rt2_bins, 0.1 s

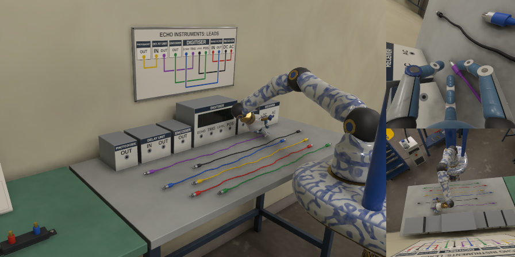R 634 -278 887, 0 -82 -57, -1 57 -82, 30, tips 0 -23 146, 20 11 147, -20 11 147. Base. Camera -330 1025 1435, 72 -61 -33, -64 -77 2

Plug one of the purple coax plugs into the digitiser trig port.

0 128 128 127 128 128 128 200 128 128 128 128 128 128 128 128 128 128 128 128
